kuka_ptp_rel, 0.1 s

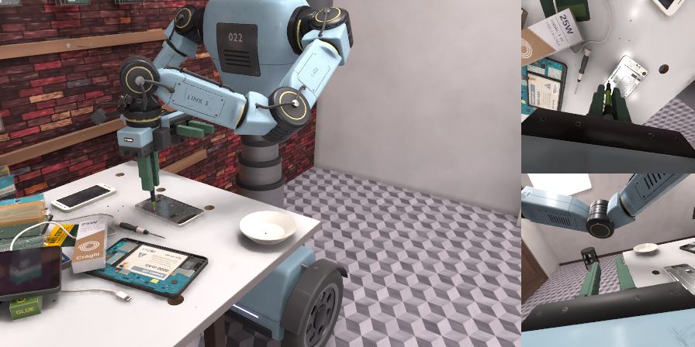R joints 27 31 -54 113 -66 36 -70, 324 69 119, -5 100 0, 100 5 -1, 28. L joints 59 10 -41 72 44 -114 147, 543 124 79, 0 0 -100, -94 -34 0, 14. Torso joints 192. Camera 1041 752 427, -75 -54 -39, -58 81 0

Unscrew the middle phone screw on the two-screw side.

R: PTP_REL {A1 -0.06, A2 0.01, A3 0.03, A4 -0.02, A5 0.04, A6 0.03, A7 -0.08}
R: GRIP(28.5)
L: PTP_REL {A1 2.98, A2 2.57, A3 -6.40, A4 0.30, A5 6.35, A6 3.44, A7 -9.48}
L: GRIP(0.0)
